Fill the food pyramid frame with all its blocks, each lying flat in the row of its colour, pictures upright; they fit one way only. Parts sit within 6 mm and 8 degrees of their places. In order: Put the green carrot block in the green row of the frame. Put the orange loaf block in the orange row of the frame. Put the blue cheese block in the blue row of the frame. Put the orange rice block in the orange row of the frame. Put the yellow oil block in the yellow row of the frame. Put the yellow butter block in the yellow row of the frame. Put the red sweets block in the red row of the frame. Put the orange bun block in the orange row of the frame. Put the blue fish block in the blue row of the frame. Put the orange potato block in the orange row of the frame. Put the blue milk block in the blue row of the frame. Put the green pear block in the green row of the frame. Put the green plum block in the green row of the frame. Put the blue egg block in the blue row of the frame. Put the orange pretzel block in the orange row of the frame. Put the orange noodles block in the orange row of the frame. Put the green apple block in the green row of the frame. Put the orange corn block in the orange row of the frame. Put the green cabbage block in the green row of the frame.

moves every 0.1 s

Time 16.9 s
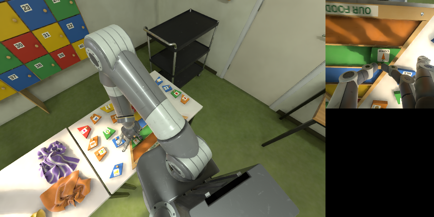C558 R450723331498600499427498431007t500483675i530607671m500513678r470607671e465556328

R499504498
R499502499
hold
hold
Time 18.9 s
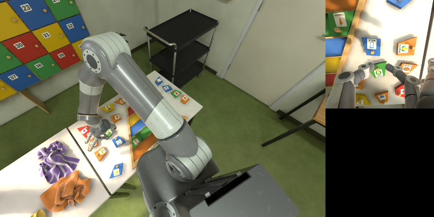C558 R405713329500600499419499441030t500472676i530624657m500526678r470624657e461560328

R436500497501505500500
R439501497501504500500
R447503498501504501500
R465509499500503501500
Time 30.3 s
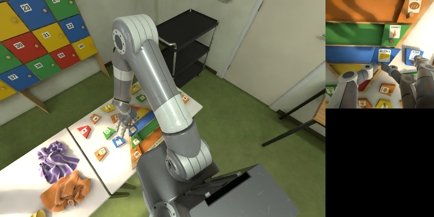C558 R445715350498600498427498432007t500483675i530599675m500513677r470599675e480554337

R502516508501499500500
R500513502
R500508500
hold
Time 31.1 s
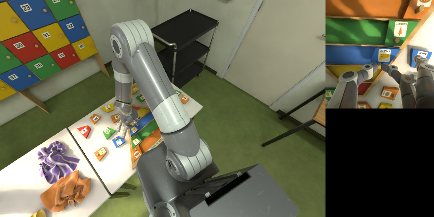C558 R445720352499600499427499432007t500483675i530599675m500513677r470599675e477558340

R499501499499498499500
R499502499499498499500
R499504499
R500505499
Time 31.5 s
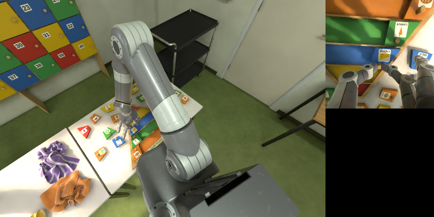C558 R445722351500600498429499430007t500483675i530599675m500513677r470599675e477559341

R500505500
R500505500
R500505500
R499504499
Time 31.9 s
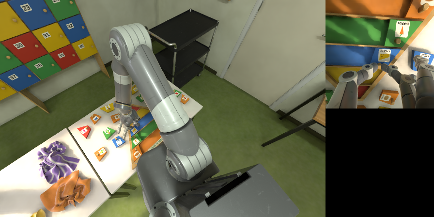C558 R445724351500600498429499430007t500483675i530599675m500513677r470599675e476561341

R500503499
R500501500
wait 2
R500500500t500514494m500478490
R500501500t500504499m500493498
Rt500499500m500501500
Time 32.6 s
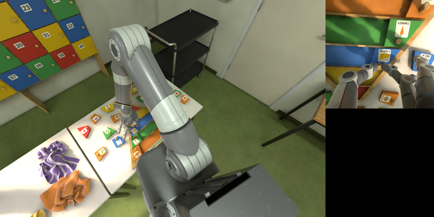C558 R445725351500600498429499430007t500483675i530599675m500513677r470599675e475562341

R500499500t500498500m500502500
R500495500t500497500m500503500
R500488500t500496500i500502499m500505500r500502499
R496480501500499500500t500490500i500513492m500510500r500513492
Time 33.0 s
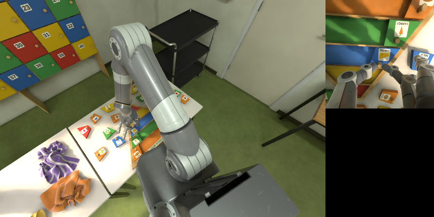C558 R445722351500600498429499430014t500479675i530599675m500517678r470599675e476560341

R488476503t500493500i500514491r500514491
R472480508500498500500i500514491r500514491
R457485512500496500500i500513490r500513490
R446493515500495499500i500511491r500511491
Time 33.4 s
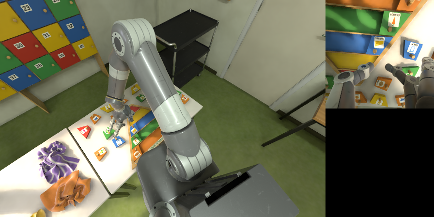C558 R436714354499600499431499428029t500473675i530615665m500525678r470615665e478557340

R441498516500495500500i500505495r500505495
R440500517500495500500i500505496r500505496
R440500517501494500500i500505496r500505496
R439500517501494501500
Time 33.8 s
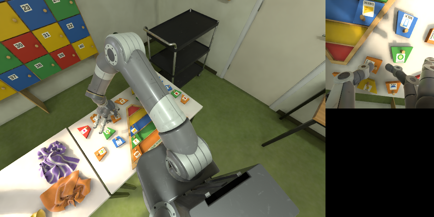C558 R407713362501600499438499422030t500472675i530620661m500525678r470620661e468569342

R439500517501495501500i500504496r500504496
R443500517501495500500
R445500515501495501500
R450501514501496501500
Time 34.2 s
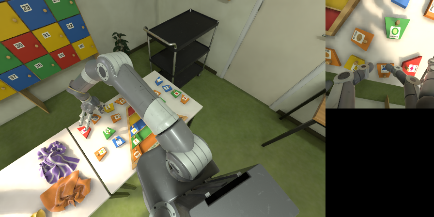C558 R381713369501600499444499417030t500472675i530624657m500525678r470624657e456586341

R455502513502496501500
R464505510502497501500
R477511507501498501500
R488514504
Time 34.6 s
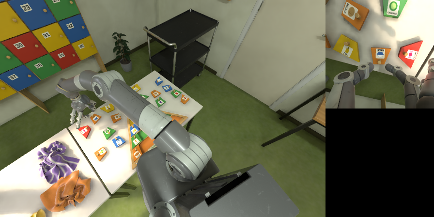C558 R366715373501600499448500415030t500472675i530624657m500526678r470624657e447603337

R496513503
R499509501
hold
hold
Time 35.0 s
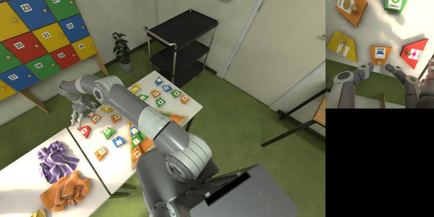C558 R365720373500600500448500415030t500472675i530624657m500525678r470624657e445607336

hold
hold
R500505500t500502500m500497500
R500510501t500504500m500496500
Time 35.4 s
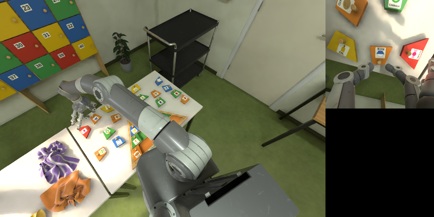C558 R365720374500600500448500415029t500473675i530624657m500525678r470624657e445607336

R500514501m500496500
R500514500t500504500m500496500
R500512500t500504500m500496500
R500506501t500504500m500496500
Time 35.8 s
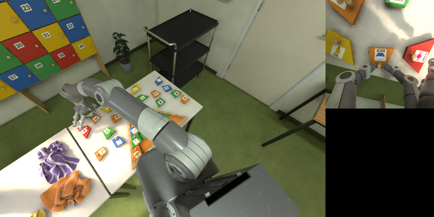C558 R364726374500600500448500415020t500477675i530624657m500520678r470624657e444613336

R500503500t500504500m500496500
Rt500504500m500496500
Rt500504500m500496500
Rt500504500m500496500
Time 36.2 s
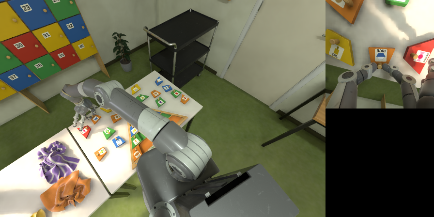C558 R364727374500600500448500415011t500482675i530624657m500516678r470624657e444613336

Rt500499500m500499500
Rt500506497i500497503m500488495r500497503
R501499500t500514493i500493506m500476488r500493506
R501493500t500521490i500493506m500469483r500493506
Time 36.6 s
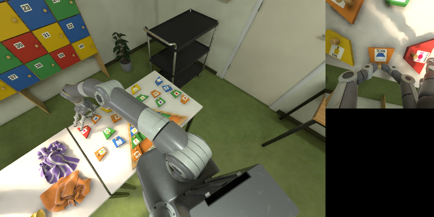C558 R365726374500600500448500415007t500483675i530620661m500513677r470620661e444613336

R501485500t500520491i500492506m500471484r500492506
R505477497i500492506m500471485r500492506
R510473494i500492506r500492506
R521476489500501500500i500492505r500492505
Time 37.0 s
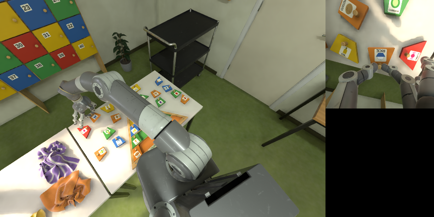C558 R368716372500600501448500415007t500483674i530611668m500513677r470611668e447602337

R531483483499503500500i500492505r500492505
R538489479499503500500i500492505r500492505
R544495476499503499500i500492505r500492505
R549499473499504499500
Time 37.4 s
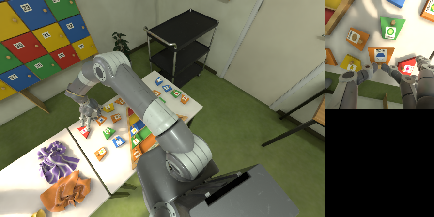C558 R385713363499600500444500417007t500483674i530601674m500513677r470601674e456581339

R553500471499504499500
R556499470499504499500
R557500469499504500500
R557500469499504500500
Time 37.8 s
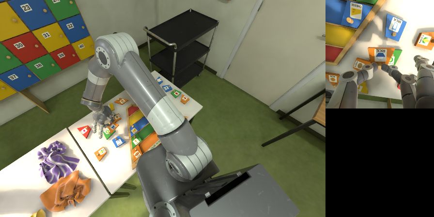C558 R410713349499600500438499421007t500484674i530599675m500513677r470599675e465565337

R557500469499504499500
R557500469499504499500
R557500469499504499500
R557500469499504499500
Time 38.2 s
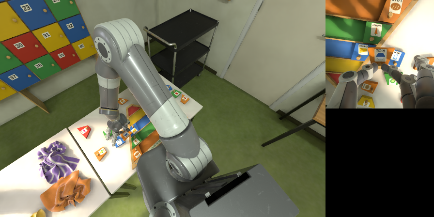C558 R435713336499600500434499425007t500484674i530599675m500513677r470599675e471553330

R556500469499504499500
R555500469499504499500
R552502471499504499500
R544505476499503500500
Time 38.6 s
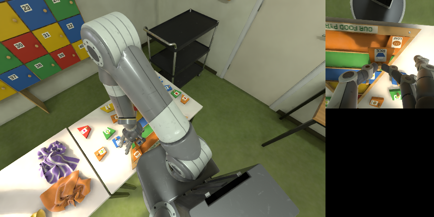C558 R458713323498600499429498430007t500484674i530599675m500513677r470599675e471546320

R529511484
R515516492500501499500
R506515497
R502511500
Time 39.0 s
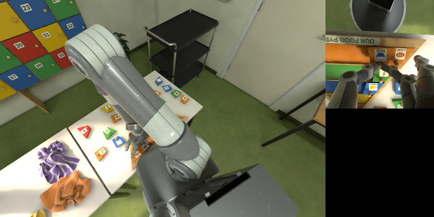C558 R465719319499600498428498430007t500484674i530599675m500513677r470599675e462551316

R500506500
R500502500
hold
hold
hold
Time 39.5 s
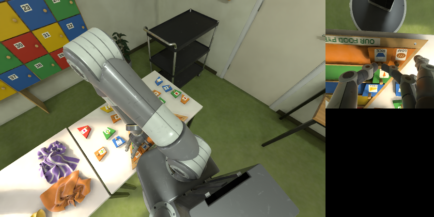C558 R464720320499600499428498430007t500484674i530599675m500513677r470599675e460552316

R500500500500501500500
R500501501501503500500
hold
R499502500500501499500
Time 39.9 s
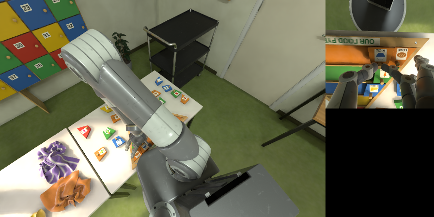C558 R464721320499600499426499432007t500484674i530599675m500513677r470599675e459553315

R500503500
R500504500500501500500
R500505500
R500506500
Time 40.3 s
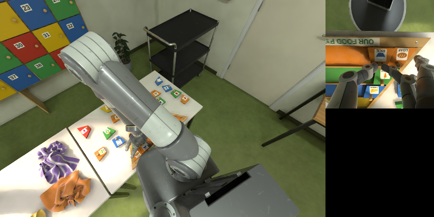C558 R464722320499600499426499433007t500484674i530599675m500513677r470599675e457555315

R500506500
R499505499
hold
hold
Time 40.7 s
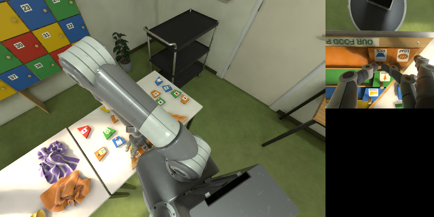C558 R464725319499600499426499433007t500484674i530599675m500513677r470599675e455557315

hold
Rt500510496m500483493
R500501500t500501500m500498500
Rt500499500m500501500
R500499500t500498500m500502500
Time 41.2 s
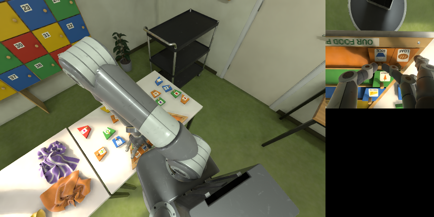C558 R464725320499600499426499433010t500482675i530599675m500515678r470599675e455557315

R500495500t500497499m500503499
R500488500t500492500i500506497m500508500r500506497
R498481503500503500500t500491500i500514491m500509500r500514491
R493477507500509500500t500493501i500514491r500514491
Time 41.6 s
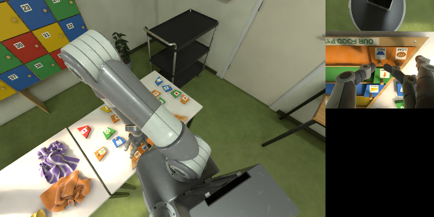C558 R464720320499600499424499434023t500476675i530605672m500522678r470605672e460552315

R484479516500522500500i500513491r500513491
R475484526500534500500i500513490r500513490
R468492532500542500500i500510492r500510492
R465498535500547500500
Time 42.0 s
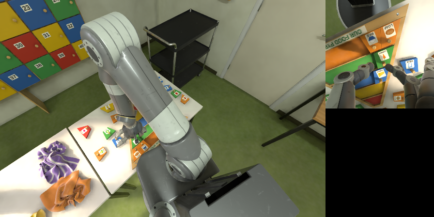C558 R453713330499600501403499476029t500473675i530621660m500525678r470621660e471546321

R465500535499548500500i500503497r500503497
R464500535500548500500
R465500535500548500500i500501499r500501499
R464500534501547501500i500504496r500504496
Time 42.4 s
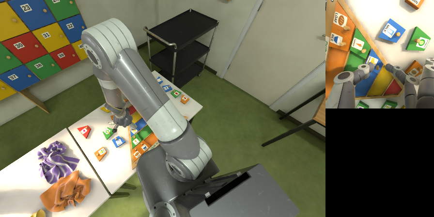C558 R438713346500600500413500549029t500473675i530621660m500525678r470621660e467552324

R464500536501547501500
R464500536501547501500i500504496r500504496
R465500535500547500500
R465500535500547500500
